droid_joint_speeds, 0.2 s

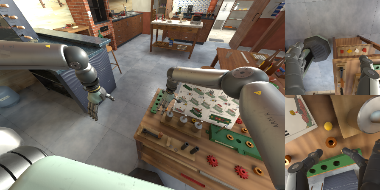R joints 98 4 -125 62 -62 22 2, 636 -65 75, 0 0 -100, -86 51 0, 46, tips 0 -32 145, 23 99 132, 0 31 146, -23 101 131. L joints 139 59 -137 129 -73 16 -47, 413 316 222, 0 -1 -100, 94 -35 1, 126, tips 0 76 145, 23 -74 147, 0 -74 147, -23 -74 147. Torso joints 750. Base. Camera 134 19 678, 68 15 -72, 22 -98 0

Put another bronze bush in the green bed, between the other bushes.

[-0.07, 0.03, -0.01, -0.01, 0.07, -0.06, -0.01, 0.63, 0.000, 0.000, 0.000, 0.000, 0.000, 0.000, 0.000, 0.000, 0.000, 0.000, 0.000, 0.000, 0.00, 0.00, 0.00, 0.00, 0.00, 0.00, 0.00, 0.00, 0.000, 0.000, 0.000, 0.000, 0.000, 0.000, 0.000, 0.000, 0.000, 0.000, 0.000, 0.000, -0.001, 0.000, 0.000, 0.00]
